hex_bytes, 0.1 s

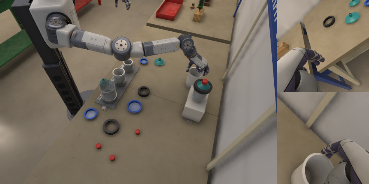R 339 715 726, 0 100 0, 97 0 -23, 84, tips 15 -2 125, 23 100 126, 6 94 125, -10 40 61, -22 40 55. L -133 639 1391, 0 100 0, -92 0 39, 88, tips 15 5 124, 24 -98 126, 6 -98 125, -10 -40 66, -22 -39 59. Base. Camera 1731, 0 78 63, 100 1 0

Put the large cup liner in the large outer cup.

80C7FD79A80080080049280080080080080080080080080080080080080080080080080080080080080016B800800800800800800800800800800800800800800800800800800
